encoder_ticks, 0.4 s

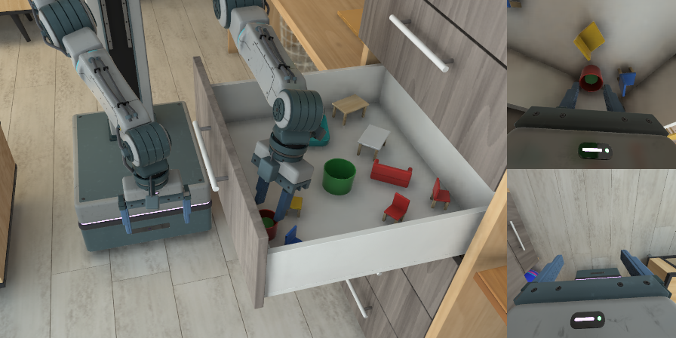R joints 56 -20 22 -12 -79 19, 732 19 643, 0 0 -100, 0 -100 0, 110. L joints 63 3 25 14 -82 111, 829 229 736, 10 -22 -97, 91 42 0, 46. Torso joints 642. Camera 1474 -1 1448, -71 21 -67, 26 96 3
2680,1819,2296,1917,1147,2264,110,2767,2078,2328,2211,1112,3311,46,642

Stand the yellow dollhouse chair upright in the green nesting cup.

2680,1819,2296,1917,1147,2264,110,2775,2081,2362,2163,1017,3115,56,642
